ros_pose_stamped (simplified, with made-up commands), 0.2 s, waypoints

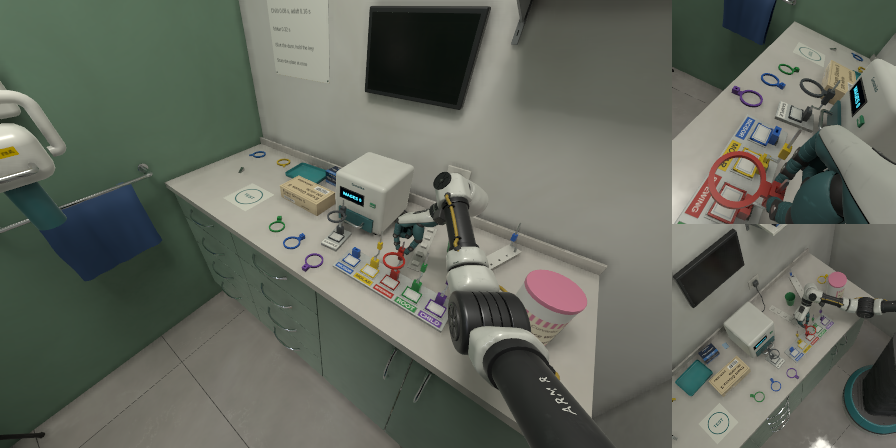R 623 -210 125, -18 18 -97, 68 73 1, 5, tips 15 32 124, 16 58 125, 7 45 63, -11 43 56, -22 42 51. Base. Camera 78 -7 669, 77 -2 -64, -3 -100 0
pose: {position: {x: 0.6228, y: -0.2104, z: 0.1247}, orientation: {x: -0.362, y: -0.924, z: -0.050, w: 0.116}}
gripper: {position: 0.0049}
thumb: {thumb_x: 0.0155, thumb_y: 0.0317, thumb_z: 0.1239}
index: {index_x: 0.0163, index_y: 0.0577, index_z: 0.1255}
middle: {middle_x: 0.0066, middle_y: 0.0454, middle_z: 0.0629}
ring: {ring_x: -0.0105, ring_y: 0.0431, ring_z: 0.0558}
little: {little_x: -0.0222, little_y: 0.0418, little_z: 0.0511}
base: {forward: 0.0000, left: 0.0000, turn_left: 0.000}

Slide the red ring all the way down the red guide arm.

pose: {position: {x: 0.6231, y: -0.2094, z: 0.1213}, orientation: {x: -0.362, y: -0.924, z: -0.050, w: 0.115}}
gripper: {position: 0.0000}
thumb: {thumb_x: 0.0171, thumb_y: 0.0429, thumb_z: 0.1208}
index: {index_x: 0.0178, index_y: 0.0475, index_z: 0.1220}
middle: {middle_x: 0.0065, middle_y: 0.0455, middle_z: 0.0630}
ring: {ring_x: -0.0108, ring_y: 0.0434, ring_z: 0.0555}
little: {little_x: -0.0218, little_y: 0.0418, little_z: 0.0512}
